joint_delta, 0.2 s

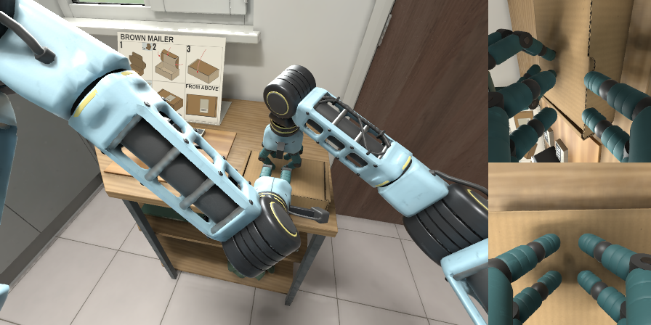R joints 77 5 -63 76 55 -105 153, 551 8 84, 27 -1 -96, -5 -100 0, 14, tips 19 -15 131, 19 15 131, -19 15 131, -19 -15 131. L joints 137 9 -122 133 -121 71 -50, 438 14 106, 82 -4 -57, -57 3 -82, 23, tips 19 19 131, 19 -19 131, -19 -19 131, -19 19 131. Torso joints 513. Base. Head 11 43. Camera 133 17 459, 72 15 -68, 20 -98 0

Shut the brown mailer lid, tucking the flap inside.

R514522520522513475493499t500500500i500500500m500502501r500501500 L524531487506524520492499t500500500i500500500m500500500r500500500
